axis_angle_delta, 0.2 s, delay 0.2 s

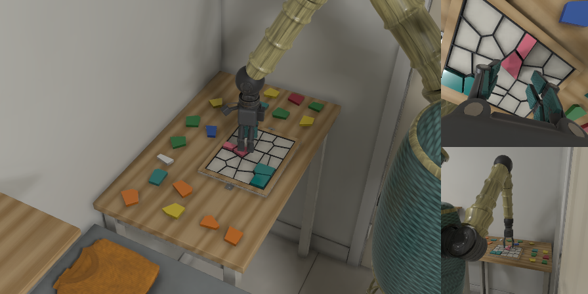R 673 -154 56, 0 0 -100, 36 -93 0, 61. Base. Camera 28 978 1173, 41 -63 -66, -84 -55 -1

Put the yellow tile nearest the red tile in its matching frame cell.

position: 2.1 -7.7 1.0; rotation: 0.01 0.00 -1.00 6.7
base: 0.0 0.0 0.0
